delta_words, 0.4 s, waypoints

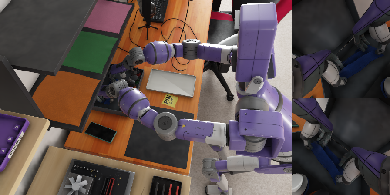R -167 1104 882, -4 100 -3, -99 -3 13, 30, tips 15 24 124, 21 69 125, 4 69 125, -13 70 122. L -216 1104 766, -1 100 4, 86 3 -51, 30, tips 15 -24 124, 21 -69 125, 4 -70 125, -13 -70 121. Base. Camera 1128, -1 82 57, 100 1 0

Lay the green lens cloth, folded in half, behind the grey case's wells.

R right 0 open 18t500491500i500509500m500509500r500509500 L right 0 tipaway 0 open 18t500509500i500491500m500492500r500491500 B500500500
